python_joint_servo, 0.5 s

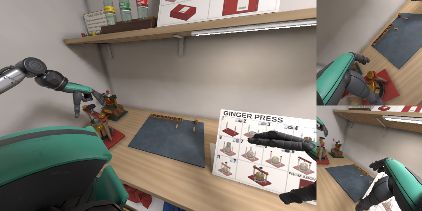R joints 66 65 -61 131 106 -29 -3, 374 1 272, -4 64 -77, 49 68 54, 96, tips 15 -12 123, 21 106 124, 4 106 125, -13 107 122, -28 104 102. L joints 95 147 -68 115 111 -75 -18, 160 588 297, 0 0 -100, -98 -20 0, 96, tips 15 13 123, 24 -104 125, 7 -107 125, -10 -41 66, -21 -39 59. Torso joints 294. Base. Head 46 26. Camera 98 66 526, 59 64 -48, 71 -70 -5
right.servo_j([1.144, 1.129, -1.058, 2.285, 1.856, -0.506, -0.053])
right.gripper.move(0.096)
right.move_thumb(0.015, -0.012, 0.123)
right.move_index(0.021, 0.106, 0.124)
right.move_middle(0.004, 0.106, 0.125)
right.move_ring(-0.013, 0.107, 0.122)
right.move_little(-0.028, 0.104, 0.102)
left.servo_j([1.655, 2.560, -1.188, 2.013, 1.934, -1.306, -0.309])
left.gripper.move(0.096)
left.move_thumb(0.015, 0.013, 0.123)
left.move_index(0.024, -0.104, 0.125)
left.move_middle(0.007, -0.107, 0.125)
left.move_ring(-0.010, -0.041, 0.066)
left.move_little(-0.021, -0.039, 0.059)
torso.move(0.294)
base.move(0.000, 0.000, 0.000)
head.move(0.799, 0.452)

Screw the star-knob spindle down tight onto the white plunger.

finish()
